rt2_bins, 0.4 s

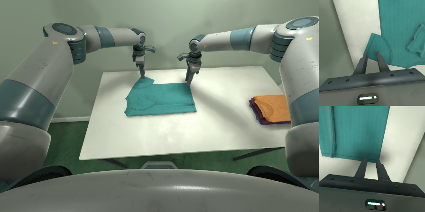R 698 -195 47, -2 0 -100, 100 6 -2, 33. L 761 116 49, -1 0 -100, -100 -6 1, 34. Base. Head 0 57. Camera 127 -1 636, 54 0 -84, 0 -100 0

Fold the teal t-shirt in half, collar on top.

0 133 128 126 128 126 128 190 135 128 125 128 127 128 191 128 128 128 128 128
